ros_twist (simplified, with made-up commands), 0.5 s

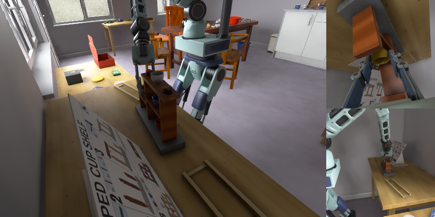R 527 294 137, 28 61 -74, -91 41 0, 42. Base. Camera 812 893 459, -43 -73 -54, -84 54 -5

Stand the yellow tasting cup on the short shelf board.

twist: {linear: {x: -0.006, y: -0.013, z: 0.015}, angular: {x: 0.00, y: 0.00, z: 0.00}}
gripper: {position: 0.055}
cmd_vel: {linear: {x: 0.000, y: 0.000}, angular: {z: 0.000}}
